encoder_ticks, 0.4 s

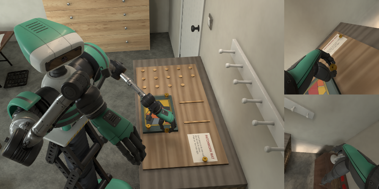R joints 120 43 -66 65 -103 106 -161, 507 -305 691, 0 0 -100, 100 0 0, 96, tips 15 -12 123, 21 106 124, 4 106 125, -13 107 122, -28 104 102. L joints -9 48 -15 122 12 -71 55, 397 285 108, 0 0 -100, -95 -30 0, 19, tips 15 -29 124, 24 -63 125, 6 -64 125, -11 -43 56, -22 -42 50. Torso joints 441. Base. Camera 797 -716 1319, -36 66 -66, 89 45 -4
3418,2533,1300,2788,873,3251,222,96,15,-12,123,21,106,124,4,106,125,-13,107,122,-28,104,102,1948,2590,1875,3441,2188,1242,2668,19,15,-29,124,24,-63,125,6,-64,125,-11,-43,56,-22,-42,50,441,0,0,2048

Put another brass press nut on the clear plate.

3419,2534,1301,2790,873,3252,223,96,15,-12,123,21,106,124,4,106,125,-13,107,122,-28,104,102,1772,2578,2069,3471,2124,1117,2898,5,16,-42,120,23,-56,123,6,-57,122,-11,-43,55,-22,-42,51,441,0,0,2048
